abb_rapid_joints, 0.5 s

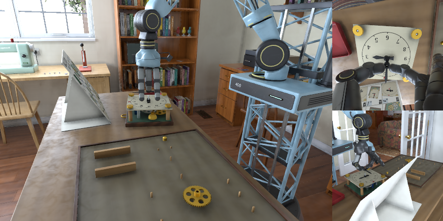R joints 50 28 41 117 -26 45 -63, 582 -160 129, 0 0 -100, 34 94 0, 8, tips 0 -18 158, 30 115 165, 0 13 160, -30 115 165. Torso joints 476. Base. Camera 912 663 396, -42 -83 -38, -89 45 2
MoveAbsJ [50.3,27.9,41.2,117.5,-26.1,44.6,-63.3], vmax, fine, tool0;
g_MoveTo 8.3;
Set_thumb [0.0,-18.3,158.4];
Set_index [30.3,114.8,165.2];
Set_middle [0.0,13.3,160.2];
Set_ring [-30.3,114.8,165.2];
Set_torso [475.6];
Set_base [0.0,0.0,0.0];

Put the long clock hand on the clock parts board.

MoveAbsJ [43.3,23.4,43.2,122.2,-23.8,43.0,-54.9], vmax, fine, tool0;
g_MoveTo 0.0;
Set_thumb [0.0,-15.5,156.4];
Set_index [30.3,114.5,165.5];
Set_middle [0.0,9.3,158.2];
Set_ring [-30.3,114.5,165.4];
Set_base [0.1,0.0,0.0];
